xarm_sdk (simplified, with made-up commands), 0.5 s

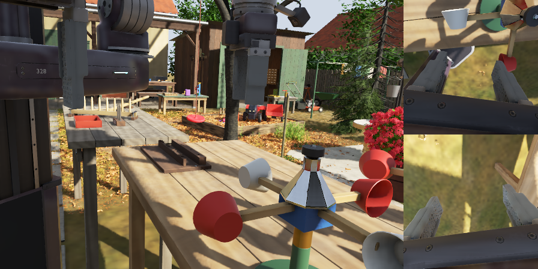R 316 -248 322, 0 0 -100, 39 92 0, 94. L 397 100 312, 0 0 -100, 59 -81 0, 70. Base. Camera 569 -396 349, -45 87 -21, 88 46 5
right.set_servo_cartesian([315.7, -248.4, 322.0, -180.0, -0.1, 157.0])
right.set_gripper_position(850)
left.set_servo_cartesian([397.4, 99.9, 311.6, -179.8, 0.0, 36.0])
left.set_gripper_position(633)
base.move(0.0, 0.0, 0.0)

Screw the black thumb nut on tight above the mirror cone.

right.set_servo_cartesian([317.0, -248.5, 321.6, -180.0, -0.1, 157.0])
left.set_servo_cartesian([389.8, 102.6, 312.3, -179.4, 0.4, 36.0])
